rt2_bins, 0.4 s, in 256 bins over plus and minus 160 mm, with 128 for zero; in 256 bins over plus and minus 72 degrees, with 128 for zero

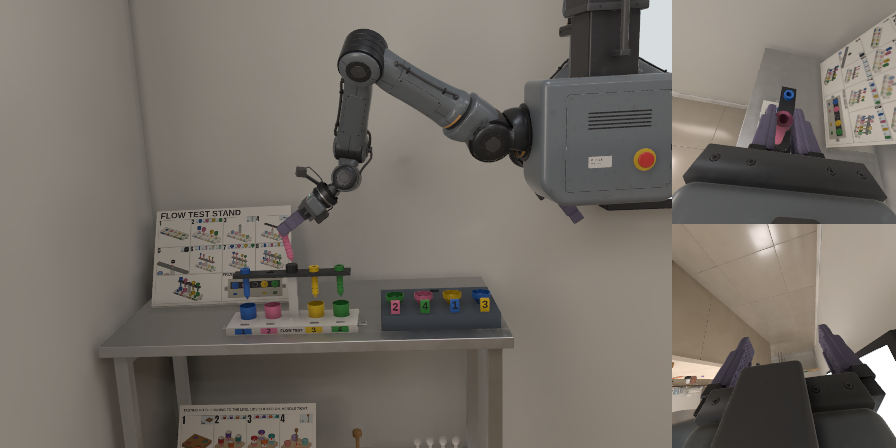R 214 -22 255, -11 -57 -81, 98 -18 0, 94. L 182 737 264, 6 80 -60, 100 -7 0, 24. Camera -1440 618 606, 98 -1 -20, -2 -100 -5

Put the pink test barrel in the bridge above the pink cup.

0 128 128 128 128 128 128 0 141 157 114 145 127 127 202
